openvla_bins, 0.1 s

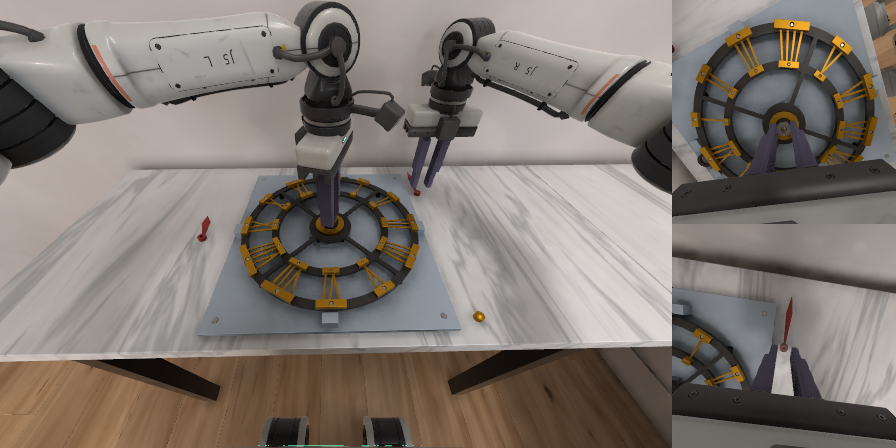R 205 -103 538, 0 70 72, 100 -2 2, 23. L -12 -18 428, 0 70 72, -27 69 -67, 23. Base. Head 0 46. Camera 354, 0 -70 -72

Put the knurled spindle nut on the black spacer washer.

128 128 128 128 128 128 46 128 128 128 128 158 159 21 128 128 128 128 128
